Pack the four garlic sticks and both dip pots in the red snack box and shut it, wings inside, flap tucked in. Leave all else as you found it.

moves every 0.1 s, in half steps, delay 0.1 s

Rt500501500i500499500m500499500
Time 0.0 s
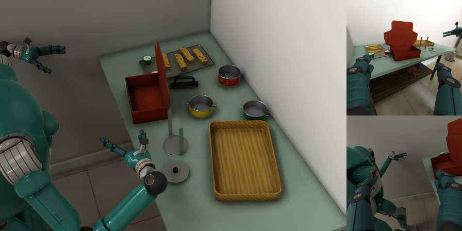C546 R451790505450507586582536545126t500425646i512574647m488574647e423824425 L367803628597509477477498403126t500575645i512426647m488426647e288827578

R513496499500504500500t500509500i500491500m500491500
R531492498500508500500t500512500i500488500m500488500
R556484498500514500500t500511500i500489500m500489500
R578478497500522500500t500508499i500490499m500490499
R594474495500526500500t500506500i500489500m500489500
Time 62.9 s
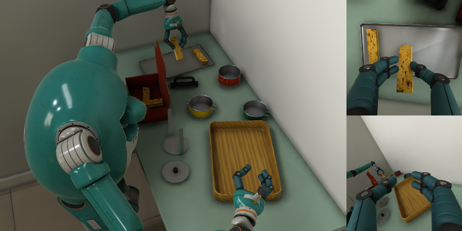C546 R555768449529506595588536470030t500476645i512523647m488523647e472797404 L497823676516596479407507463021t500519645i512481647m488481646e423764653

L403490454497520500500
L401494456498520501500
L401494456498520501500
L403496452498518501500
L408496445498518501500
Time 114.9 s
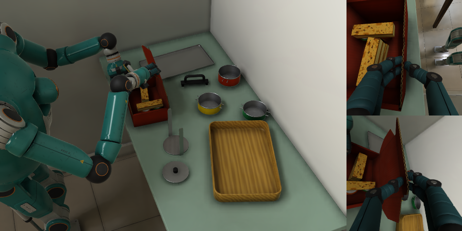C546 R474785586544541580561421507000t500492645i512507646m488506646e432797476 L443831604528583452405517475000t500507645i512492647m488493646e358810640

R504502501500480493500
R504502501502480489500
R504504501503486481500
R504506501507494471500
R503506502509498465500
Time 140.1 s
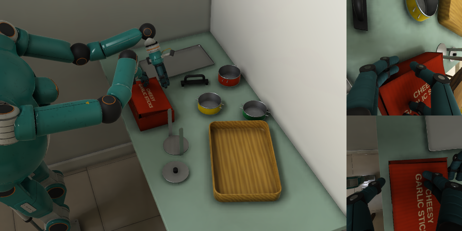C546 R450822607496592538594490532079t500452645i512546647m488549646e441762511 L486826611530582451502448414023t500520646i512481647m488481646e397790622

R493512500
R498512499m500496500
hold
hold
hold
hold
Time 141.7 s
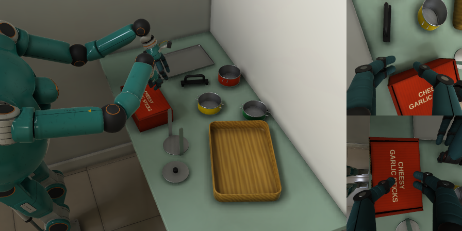C546 R470813591499590543590482540035t500473645i512526646m488525646e446759497 L487816618540591487504483401036t500527646i512474647m488474646e395792623

R577502445506490487500t500504499i500497499m500497499 L497496512523498494500
R566504450506492487500t500502500i500499500m500499500 L497498508517498497500
R550502464507494490500t500503500i500497500m500497500 L499498504510498499500
R533500476t500505499i500495499m500495499
R515502488501498498500t500499500i500501500m500501500
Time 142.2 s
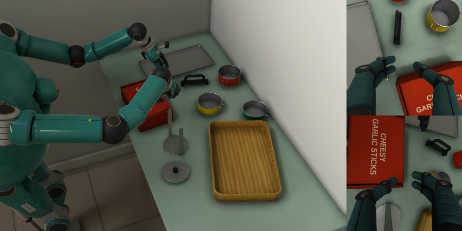C546 R488813579505587549584470545029t500476645i512523646m488523646e448760486 L486815621544590503506500400036t500527646i512474647m488474646e393794624

Rt500499501i500501501m500501501
Ri500502501m500502501
hold
B501500500
B509500500
B523500500
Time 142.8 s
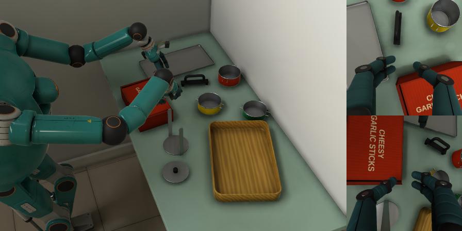C546 R489813578505587549584469545030t500476646i512523647m488523647e448760485 L486815621544590503506500400036t500527646i512474647m488474646e393794624

R506504502 L506504502500500500500 B538500500
B549500500
L506506502 B554500499
B553500499
B545500500
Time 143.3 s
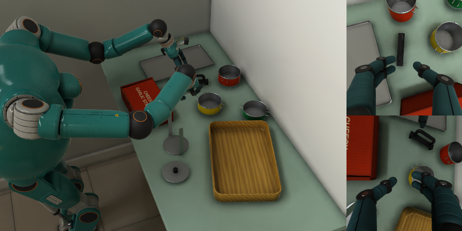C546 R512814584505587549584469545030t500476646i512523647m488523647e467760491 L509815627544590502506500400036t500527646i512474647m488474646e413794629

B531500500
B515500500
hold
hold
hold
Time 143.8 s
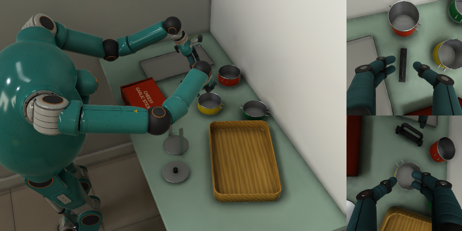C546 R523814587505587549584469545030t500476646i512523647m488523647e482760495 L520815630544590502506500400036t500527646i512474647m488474646e427794633

hold
hold
hold
hold
R499520502499500502500t500501500 L499514502501500503500t500496500i500504500m500504500
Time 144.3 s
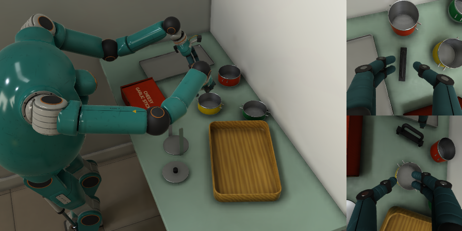C546 R523814587505587549584469545030t500476646i512523647m488523647e481760494 L520815630544590503506500400036t500527646i512474647m488474646e426794633

R498544503498498503500t500504499i500497499m500497499 L498530503500500507500t500496499i500503499m500502500
R497564505497498505500t500503500i500497500m500497500 L496542502500502512500t500497500i500503500m500502500
R498566503497498505500t500503499i500497499m500497499 L496542502500502512500t500497499i500502499m500501500
R496564502497498505500t500500501i500498500m500499500 L498542503t500494498i500505499m500504499
R497554501t500503500i500498500m500498500 L499536502499500504500t500499500i500501500m500501500
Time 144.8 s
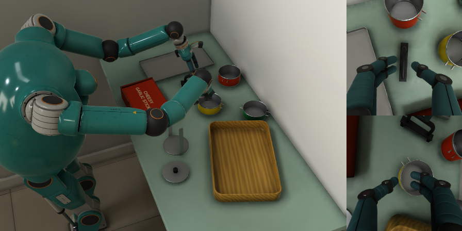C546 R522827588501588547584474547024t500479645i512521646m488520646e479766499 L519824631537593502505500400029t500523645i512478646m488477646e427794632

R500546500t500499500i500501500m500501500 L499530502t500496499i500503499m500503499
R501536498i500500501m500500501 L500520500500500500500t500503501i500498501m500500501
R500520500 L498514499
Lt500503501i500498501m500499501
L500500500
